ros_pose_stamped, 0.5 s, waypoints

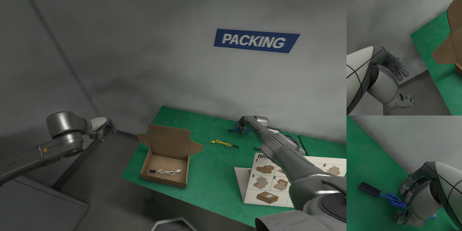R 685 -628 816, 0 0 -100, 97 -23 0, 30, tips 13 19 135, 25 72 135, 7 59 135, -11 60 132. L 547 254 1085, 0 0 -100, -94 34 0, 43, tips 14 -21 135, 25 -80 136, 6 -80 136, -12 -81 132. Base. Head -8 45. Camera 135 -11 1603, 70 -10 -71, -14 -99 0
right_pose: {position: {x: 0.6847, y: -0.6277, z: 0.8159}, orientation: {x: 0.784, y: 0.621, z: -0.002, w: 0.001}}
right_gripper: {position: 0.0304}
right_thumb: {thumb_x: 0.0134, thumb_y: 0.0193, thumb_z: 0.1346}
right_index: {index_x: 0.0251, index_y: 0.0724, index_z: 0.1354}
right_middle: {middle_x: 0.0065, middle_y: 0.0595, middle_z: 0.1355}
right_ring: {ring_x: -0.0112, ring_y: 0.0605, ring_z: 0.1317}
left_pose: {position: {x: 0.5469, y: 0.2535, z: 1.0849}, orientation: {x: 0.573, y: -0.820, z: -0.001, w: 0.000}}
left_gripper: {position: 0.0427}
left_thumb: {thumb_x: 0.0137, thumb_y: -0.0211, thumb_z: 0.1347}
left_index: {index_x: 0.0246, index_y: -0.0799, index_z: 0.1356}
left_middle: {middle_x: 0.0063, middle_y: -0.0800, middle_z: 0.1356}
left_ring: {ring_x: -0.0116, ring_y: -0.0806, ring_z: 0.1316}
base: {forward: 0.0000, left: 0.0000, turn_left: 0.000}
head: {pan: -0.141, tilt: 0.784}

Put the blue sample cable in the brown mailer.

right_pose: {position: {x: 0.6837, y: -0.6274, z: 0.8119}, orientation: {x: 0.784, y: 0.621, z: -0.001, w: 0.002}}
right_gripper: {position: 0.0085}
right_thumb: {thumb_x: 0.0156, thumb_y: 0.0351, thumb_z: 0.1343}
right_index: {index_x: 0.0252, index_y: 0.0626, index_z: 0.1355}
right_middle: {middle_x: 0.0065, middle_y: 0.0545, middle_z: 0.1355}
right_ring: {ring_x: -0.0112, ring_y: 0.0561, ring_z: 0.1316}
left_pose: {position: {x: 0.5474, y: 0.2530, z: 1.0848}, orientation: {x: 0.573, y: -0.820, z: -0.001, w: 0.000}}
left_gripper: {position: 0.0431}
left_thumb: {thumb_x: 0.0138, thumb_y: -0.0217, thumb_z: 0.1347}
left_index: {index_x: 0.0245, index_y: -0.0797, index_z: 0.1356}
left_middle: {middle_x: 0.0063, middle_y: -0.0798, middle_z: 0.1355}
left_ring: {ring_x: -0.0112, ring_y: -0.0801, ring_z: 0.1315}
base: {forward: 0.0001, left: -0.0001, turn_left: 0.000}
